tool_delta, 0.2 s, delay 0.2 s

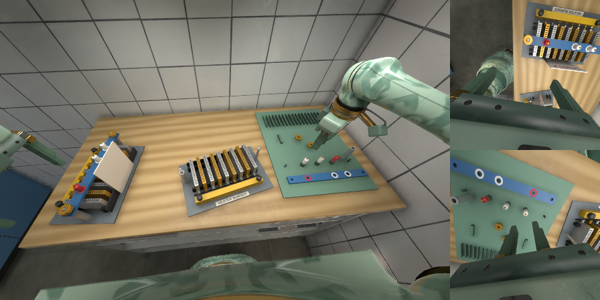R 307 372 314, -1 100 0, -79 0 -61, 30. L -363 268 115, 0 100 1, 8 -1 100, 110. Base. Camera 516, 0 79 61, 100 0 0

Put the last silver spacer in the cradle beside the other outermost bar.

R558391508501501532500 L500500500500500500500 B500500500
